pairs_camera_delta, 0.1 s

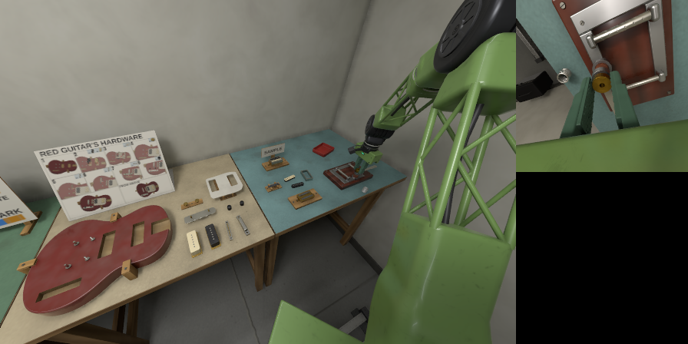R 504 -4 868, 0 76 65, -28 -62 73, 24. Base. Camera 635, 0 -76 -65

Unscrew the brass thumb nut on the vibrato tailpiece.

position x=+0 y=+0 z=+0 rotation rx=+0.5 ry=-14.4 rz=-12.4 grip=-23 | base forward=+0 left=+0 turn_left=+0.0
